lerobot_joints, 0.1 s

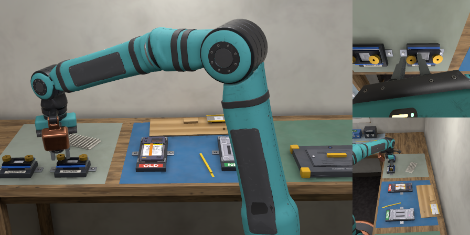R joints -35 8 102 0 70 -129, 604 374 52, 0 0 -100, -28 -96 0, 31. Camera -651 640 696, 81 -42 -40, -47 -88 -2
{"j1.pos": -34.5, "j2.pos": 7.7, "j3.pos": 102.2, "j4.pos": 0.1, "j5.pos": 69.8, "j6.pos": -129.2, "grip.pos": 28}

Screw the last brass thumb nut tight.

{"j1.pos": -34.6, "j2.pos": 7.8, "j3.pos": 102.2, "j4.pos": 0.1, "j5.pos": 70.0, "j6.pos": -162.4, "grip.pos": 28}
